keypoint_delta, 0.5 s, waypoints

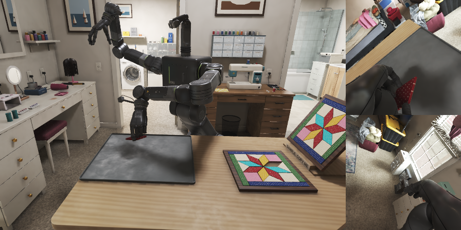R -437 41 1368, 0 100 0, -67 0 -74, 96, tips 15 -12 123, 21 106 124, 4 106 125, -13 107 122, -28 104 102. L -170 460 904, -1 100 0, 4 0 100, 21, tips 17 -22 107, 17 -71 107, 6 -44 64, -9 -41 58, -21 -40 53. Base. Camera 514, 0 35 94, 100 -1 0

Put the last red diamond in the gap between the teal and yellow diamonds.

R500500500 L607498424498500486499499515t501497499i500504499m500500500r499499499l500499499 B500500500
